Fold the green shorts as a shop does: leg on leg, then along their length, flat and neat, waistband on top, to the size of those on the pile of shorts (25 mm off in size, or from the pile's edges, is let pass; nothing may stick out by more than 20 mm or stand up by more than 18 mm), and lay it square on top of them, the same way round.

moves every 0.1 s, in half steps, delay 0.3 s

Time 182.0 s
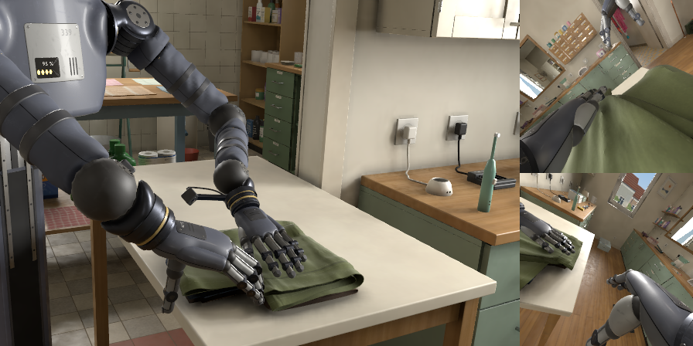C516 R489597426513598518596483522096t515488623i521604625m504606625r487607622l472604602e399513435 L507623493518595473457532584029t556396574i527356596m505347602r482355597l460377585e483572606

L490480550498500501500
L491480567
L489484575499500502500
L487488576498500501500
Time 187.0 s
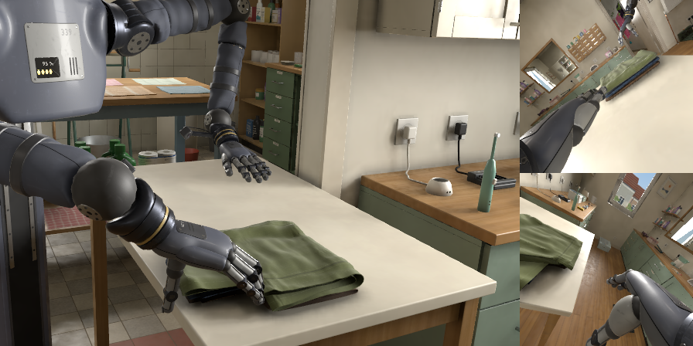C516 R489597426513598518596483522096t515488623i521604625m504606625r487607622l472604602e386538431 L492613590517593468457537582030t556396575i527356597m505347602r482355597l460377585e482503651

Re503540518
Re505538519
Re508536523
Re510536524
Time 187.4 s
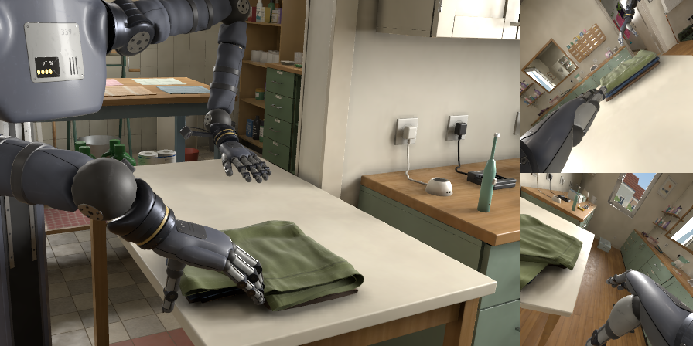C516 R489597426513598518596483522096t515488623i521604625m504606625r487607622l472604602e386547434 L492613590517593468457537582030t556396575i527356597m505347602r482355597l460377585e482503651

Re513536527
R501500502e515532527 L501500498
R503500512499500502500e509522520 L511500480
R507500525497500505500 L523500463
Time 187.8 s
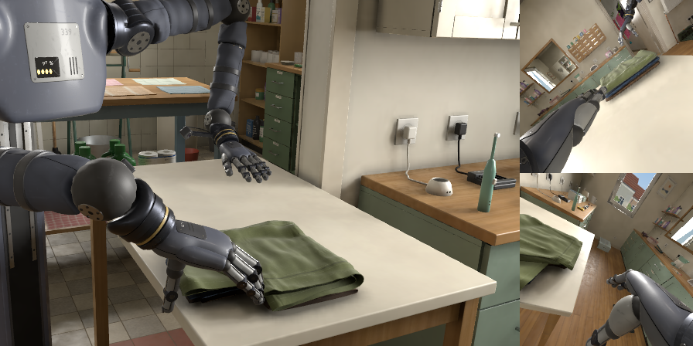C516 R489597426513597518596483522096t515488623i521604625m504606625r487607622l472604602e387555439 L492613590517593468457537582030t556396575i527356597m505347602r482355597l460377585e482503651

R509498535495500505500 L530498451
R508498539493500506500 L533498446502500499500
R509500541493500506500 L534500441
R509500541493500506500 L536500439502498499500
